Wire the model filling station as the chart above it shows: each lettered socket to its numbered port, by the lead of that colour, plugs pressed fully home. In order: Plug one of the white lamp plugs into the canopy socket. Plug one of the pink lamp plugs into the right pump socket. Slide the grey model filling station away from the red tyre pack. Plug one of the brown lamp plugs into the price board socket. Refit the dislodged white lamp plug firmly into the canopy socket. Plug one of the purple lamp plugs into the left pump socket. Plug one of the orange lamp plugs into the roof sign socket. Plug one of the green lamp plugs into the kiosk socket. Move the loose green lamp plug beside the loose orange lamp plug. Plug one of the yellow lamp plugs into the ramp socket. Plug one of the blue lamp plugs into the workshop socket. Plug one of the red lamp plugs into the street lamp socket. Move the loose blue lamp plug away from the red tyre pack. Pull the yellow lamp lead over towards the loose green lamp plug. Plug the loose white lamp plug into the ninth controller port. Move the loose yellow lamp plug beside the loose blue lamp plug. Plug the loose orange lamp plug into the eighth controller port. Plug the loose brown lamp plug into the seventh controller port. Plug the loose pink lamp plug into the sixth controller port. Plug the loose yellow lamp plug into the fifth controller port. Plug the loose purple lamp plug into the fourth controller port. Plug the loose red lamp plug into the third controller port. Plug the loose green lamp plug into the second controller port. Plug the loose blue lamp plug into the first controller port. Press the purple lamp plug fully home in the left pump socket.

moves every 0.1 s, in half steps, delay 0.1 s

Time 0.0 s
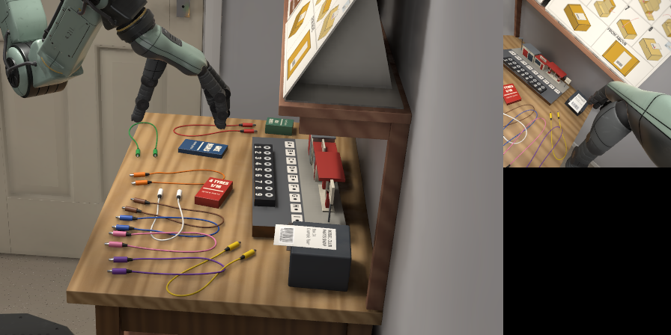C526 R474638582500600500599500511115t519487648i527625649m505626650r484626645e405636626

hold
R498500514500498500500t500503501i500496501m500496500r500496500
R497502534502494498500t500507501i500493501m500493500r500493500
R497520552504490498500t500510501i500491500m500490500r500490500
R495542566506488498500t500511500i500490500m500489500r500490500
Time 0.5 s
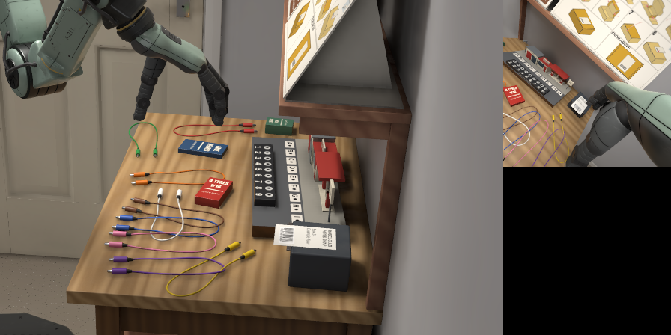C526 R474638587501600501599499514108t520492649i527619650m505620650r484621645e404637627

R495564574508486496500t500510500i500490500m500489500r500489500
R495576576508484496500t500510500i500490500m500489500r500489500
R493584578508482496500t500511500i500490500m500489500r500489500
R493588578508484496500t500511500i500490500m500489500r500490500
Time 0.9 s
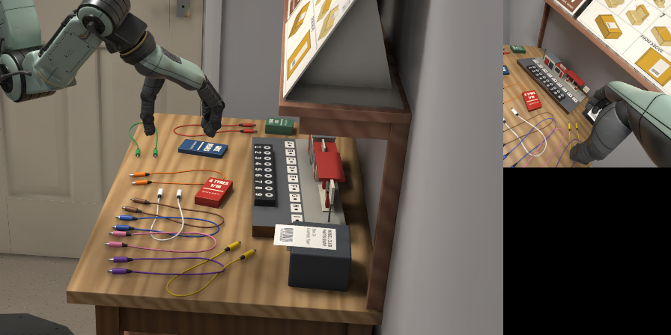C526 R473656606503600507596495527078t520507649i527604650m505605650r484605645e394646643

R495590576508486498500t500511500i500489500m500489500r500490500
R495590572508486498500t500510500i500489500m500489500r500489500
R495590572508484496500t500510500i500489500m500489500r500489500
R495590572508484496500t500509500i500495500m500495500r500490500
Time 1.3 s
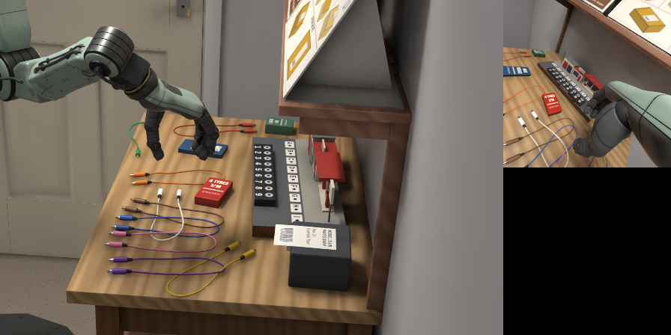C526 R472676623504599513592491538051t519520649i527591650m505590650r484591645e385650656

R495590572508486498500t500508500i500495500m500495500r500495500
R495590572508486498500t500503500i500496500m500496500r500497500
R495586568506488498500t500499500i500499500m500499500
R497576560506490498500t500507498i500494499m500497499
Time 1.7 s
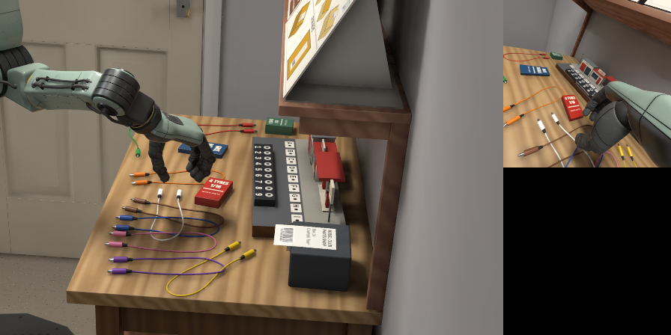C526 R471694638503598518588489546039t520527649i527585650m505585650r484586645e379651662

R497560550506492498500t500502500i500499500m500499500
R499542538504494498500t500505499i500496499m500498499
R498526526t500498501i500502501m500500501
R500510512i500501500
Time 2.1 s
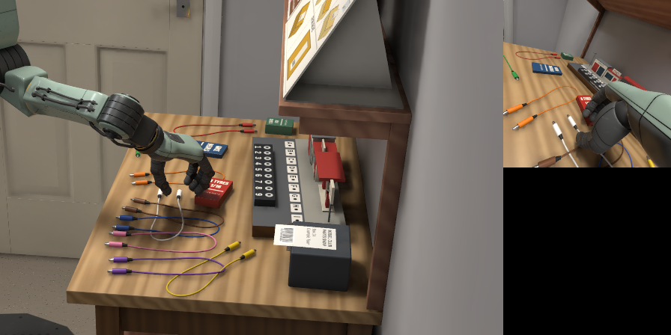C526 R470706648503598522585486551034t520530648i527583650m505584649r484585645e375651666

R500502504
hold
hold
R500514508500498500500t500503500i500499501m500497500r500498500
R498528518500496500500t500506500i500496501m500494500r500495500
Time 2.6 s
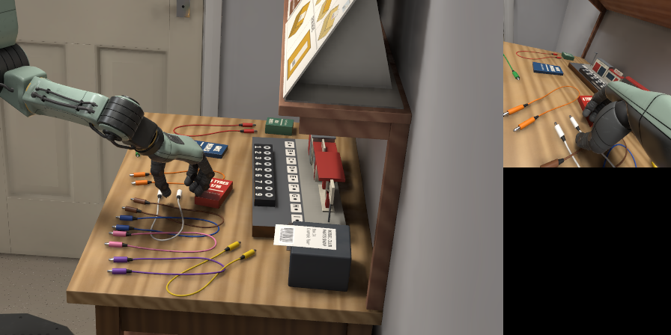C526 R470707649503598522585486551037t519528649i527584650m505584650r484585645e375651666

R498532520500496500500i500495500m500494500r500495500
R492542522502496504500t500505500i500492500m500494500r500497501
R490552520t500505500i500493500m500495500r500499502
R486560518i500493500m500495500
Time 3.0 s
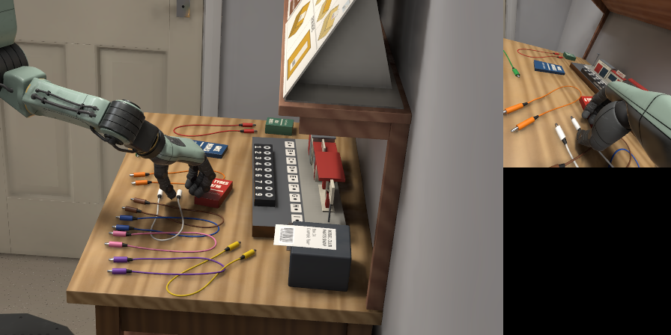C526 R472709651506598521583484553024t520534649i527578650m505576650r484578642e375651666

R484560516t500505499i500493499m500496500r500503505
R482558514504498516500t500505500i500493499m499497501
Ri500494500m499497501
Rt500504500i500495500m500497501r500505507
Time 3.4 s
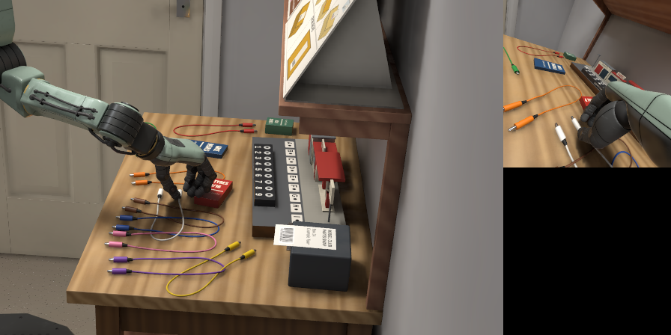C526 R472710652509598519582482553010t520540648i527569650m506569649r484576639e374651667

Rt500505500i500495500m500496501r500510507
Rt500505500i500495500m500496501
Rt500505500i500497500m500496500r500510507
Rt500505500r500510508
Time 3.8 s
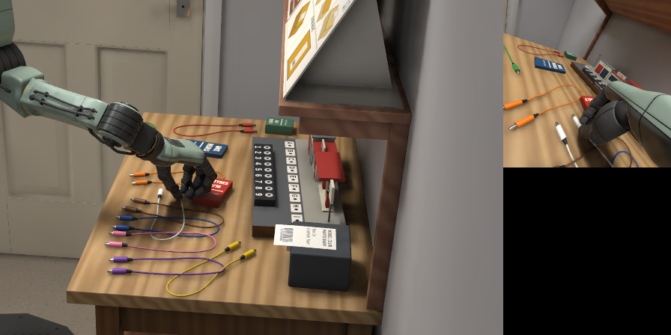C526 R472711652510598519583482553000t520546649i527563651m505563650r484577638e373652667

R484552514t500502499i500497499m500499499r500511508
Rt500506498i500493498m500497499r500510508
Rt500507498
hold
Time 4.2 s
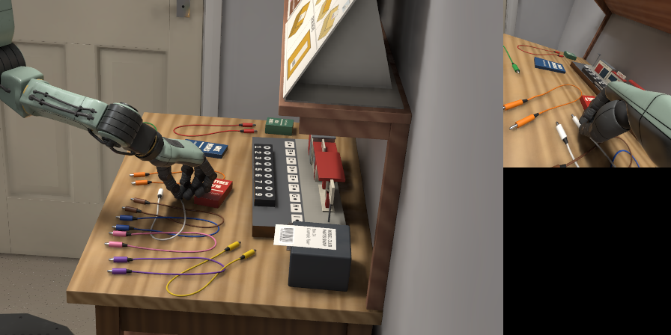C526 R472711652509598519583482553000t520547649i527562651m505561649r484578638e373652667

hold
Ri499494498
R486546514
R494522506
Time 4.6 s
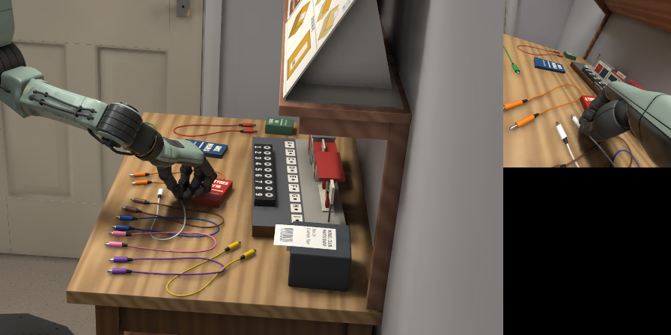C526 R472711652509598519583482553000t519548649i527562651m505560649r484578638e373652667

R500494498t501506498i500493498m500498500
R498476494
R496464492t501507498r499505503
R492460488t500502500i499501500m500503500r500501500
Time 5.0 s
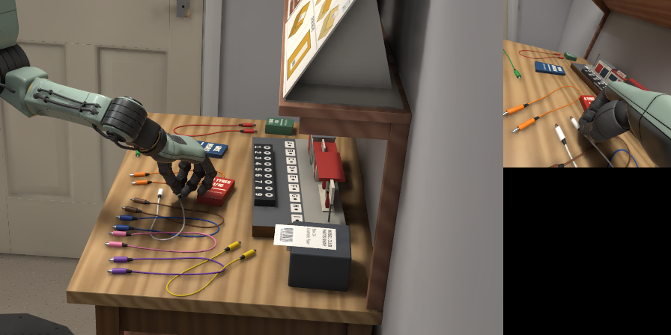C526 R471705651503598521583486553000t519548649i528560650m505558650r484587645e375652666

R488468488m500503500
R492484492r501500500
R500496498t501503499i500501500r500501500
hold
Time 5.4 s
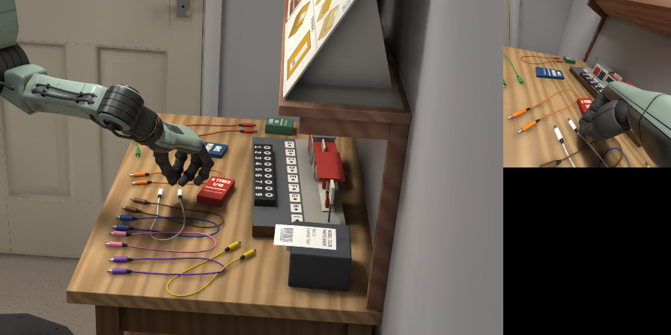C526 R469701649502598522583486553000t518547650i527560650m505561650r484587645e376651665

Rr499500500
Rt501504499
hold
Ri500504501
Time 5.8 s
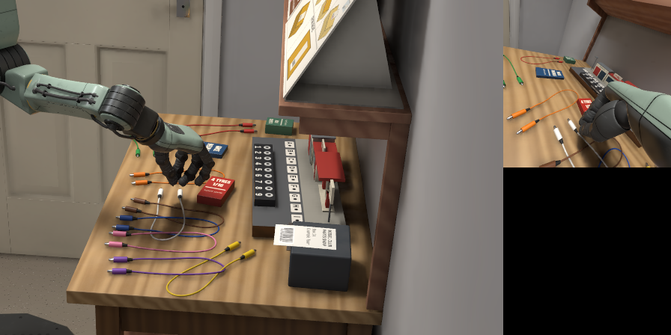C526 R469701649501598522583487553000t519546649i527559650m505561650r483587645e376651665

Rt501502500i500506502m500499499
Rt500487502i500523504m501492491r501492497
Rt500473503i498540504m502485468r501474482
Rt500448499i496555498m502490451r502463458
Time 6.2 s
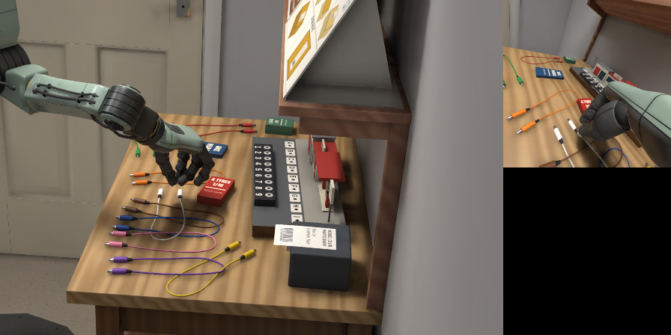C526 R469701649501598522583487553011t519535651i526579654m506551637r484576640e376651665

Rt502459498i495542496m501501454r502473447
Rt502471496i495523495r502488460
Rt500485497i496510497r501498477
Ri498506498m500501497r501500490
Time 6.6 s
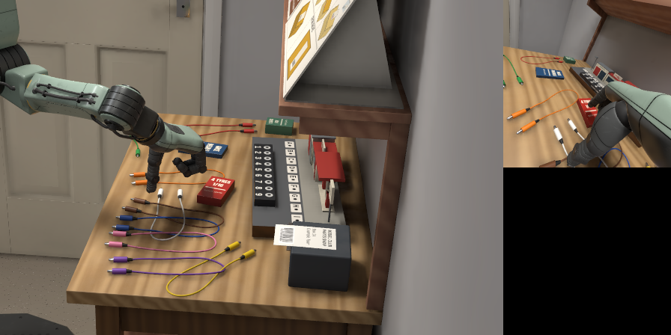C526 R469701649501598522583487553073t520494649i521619650m507552591r486548587e376651665

hold
Ri500499500
R500512500t500503501i500494501
R500528502500500498500t500507501i500491501
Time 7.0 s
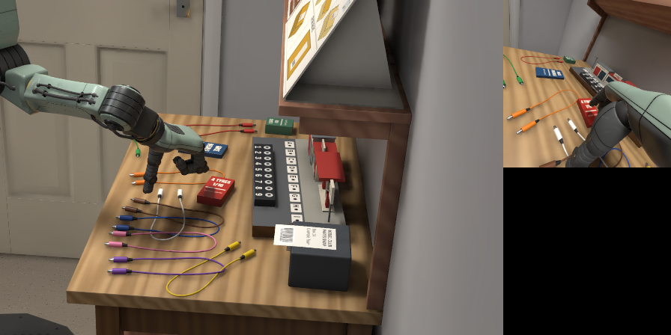C526 R469701649501598522583487553081t519487648i520622649m507552589r487548580e376651665

R500528502t500510501i499490500
R498516500t500511500i500490500
Rt500510500i500490500
R500502500t500510500i500490498
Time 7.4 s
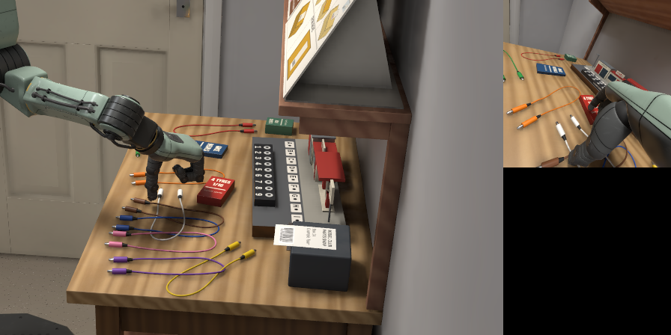C526 R469706649502597522583486554062t519500649i519609650m507552589r487548580e376651665

Rt500510499i500489492
Rt500510495i501490487
Rt501511488i502491484
Rt502510483i502492488
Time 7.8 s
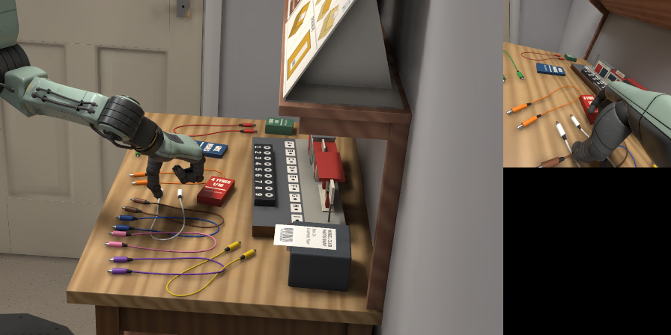C526 R469706649502598522583486553038t520515644i521592636m507552589r487548580e375651665

Rt502508485i501497494
Rt501506491i501497498
Rt500505497i500496500
Rt500503499
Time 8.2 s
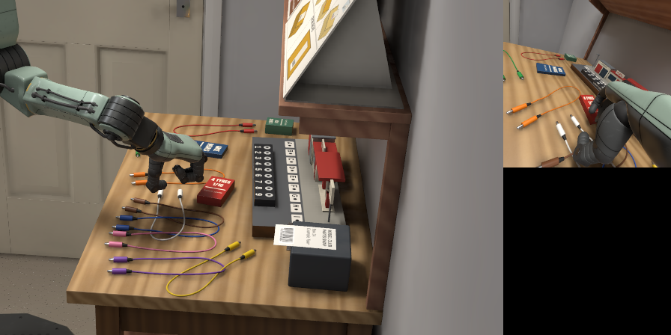C526 R469706649502598522583486553027t522524629i522588630m507552589r487548580e375651665

Ri500498500
hold
Ri500499500
Rt500502499i500497499m500500498r500500498
Rt500502500i500501500m501500500r499500500
Ri500501500m500500501
R502506504t500501501i500498501r500500501
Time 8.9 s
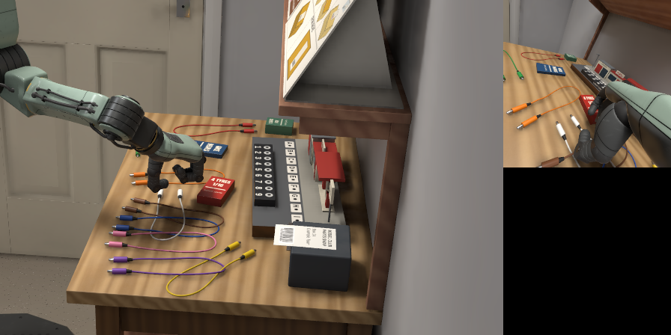C526 R469706649502598522583486553021t522528628i523584630m508552589r486548579e375651665

R504520512500496500500t500504500i500495500
R506530520500492500500t500505500
R506534522500490502500i501495500
R506534518500492502500i500495500
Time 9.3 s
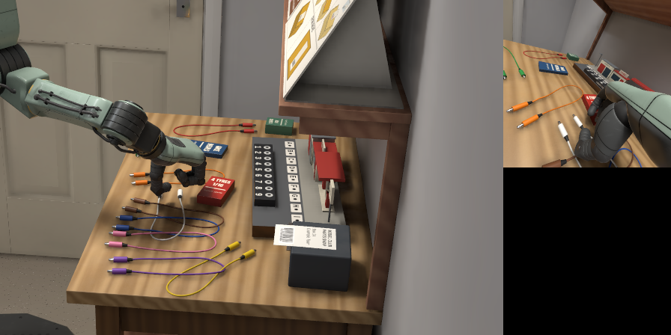C526 R470710651501598522582486556016t522531629i523580630m508552590r487549580e376651665

R502532510500496500500t500502500i500495500
R500526504t500502500i500495500
Rt500503500i500495500
R500504500t500503500i501495500
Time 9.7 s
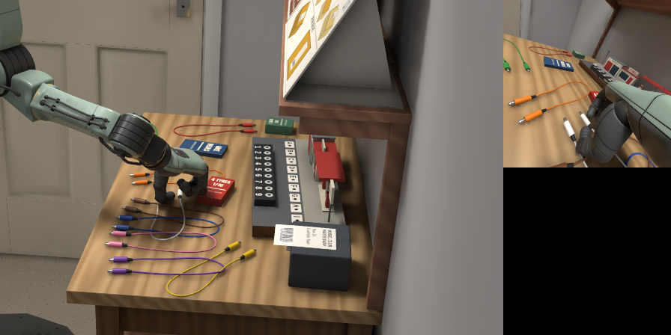C526 R471717654500597522579487559010t522534628i524575631m508552590r487549580e378651664

R500504500t500503501i501495500
Rt500503501i501495500
Rt500503501i501495500
Rt499503500i500495500
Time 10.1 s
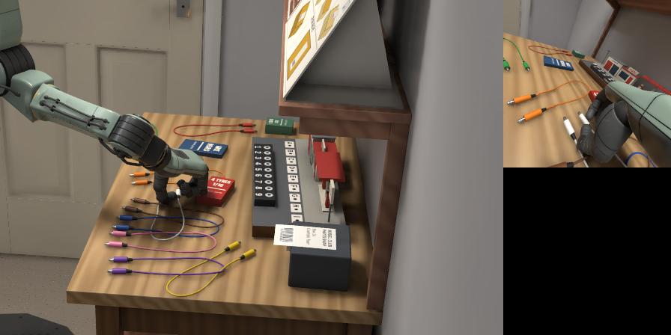C526 R471717654500598522580487559003t523538628i525568631m508552590r487548580e378651664

Rt500499500i500497500
Rt500501499i500498498m500500499r500500499
Rt500502499i500497497m500500496r500500496
hold
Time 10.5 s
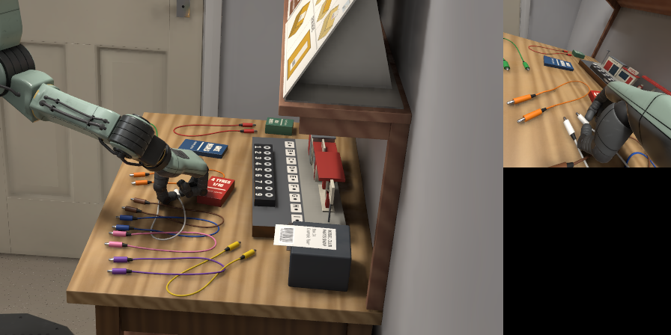C526 R471717654500598522580487559001t522539628i525566631m508552589r487549580e378651664

Rt500504499i500497499m500500496r500500496
Rm500500496r500500497
Rr500500497
Ri501497499m500500496r500500497
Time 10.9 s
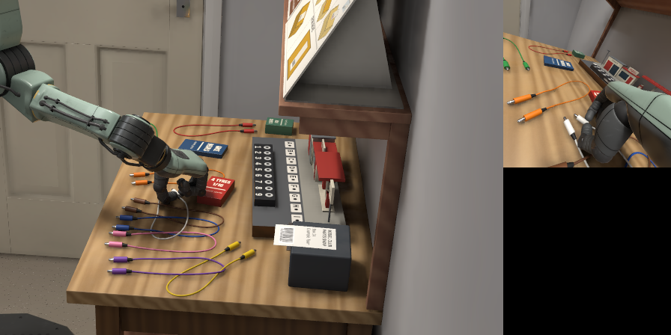C526 R471717654500598522580487559000t522540628i525565630m508553584r487549575e378651664

R500498500m500500496r500501497
R500492500m500500498
R500480498t501504500i500497499r500501500
R500460494m500501500r500501499
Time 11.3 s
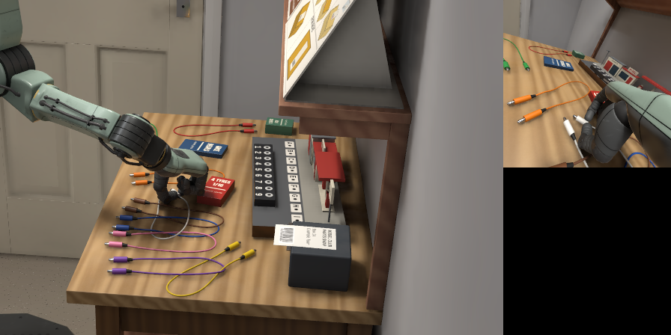C526 R471717654500598522580487559000t522541628i526565630m508553580r487549571e378651664

R498442482m500501499
R495428464498502498500t501503498i501496498
R495418446492508494500t501504498i501495498m500500499
R491412430482518492500t501505497i501495497m500500498r500501498
